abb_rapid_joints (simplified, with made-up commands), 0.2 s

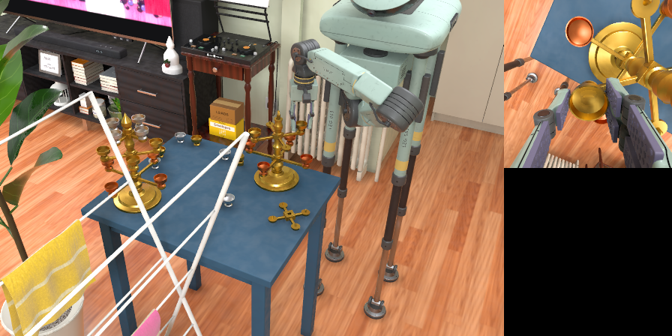R joints -37 114 47 142 42 94 -147, 360 -160 208, 0 0 -100, 51 -86 0, 39. Torso joints 616. Base. Camera 1770 405 1044, -73 -39 -56, -47 88 0
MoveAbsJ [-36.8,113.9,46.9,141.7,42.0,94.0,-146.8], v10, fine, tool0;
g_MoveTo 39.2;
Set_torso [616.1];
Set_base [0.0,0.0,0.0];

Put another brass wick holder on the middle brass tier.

MoveAbsJ [-36.8,113.9,47.0,141.8,42.1,93.9,-146.8], v10, fine, tool0;
g_MoveTo 54.4;
